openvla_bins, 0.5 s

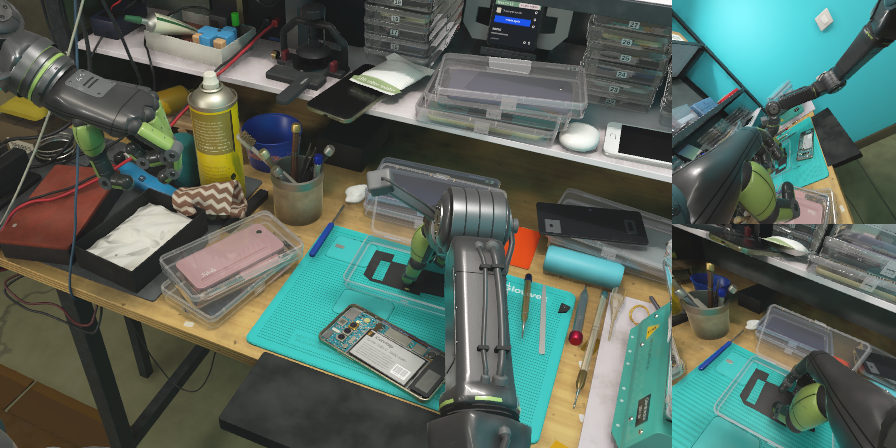R 99 57 915, -32 65 69, 36 -58 73, 5, tips 14 33 124, 16 61 125, 7 44 74, -10 40 66, -22 39 59. L -198 -39 754, 32 79 53, -92 11 39, 20, tips 17 -23 106, 17 -71 108, 6 -44 74, -10 -40 66, -21 -39 60. Camera 642, 0 -78 -63

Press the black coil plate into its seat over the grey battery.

128 126 126 128 128 128 13 129 128 129 128 129 128 128 128 129 128 128 128 128 128 128 128 128 128 128 128 128 53 128 128 128 128 128 128 128 128 128 128 128 128 128 128 128
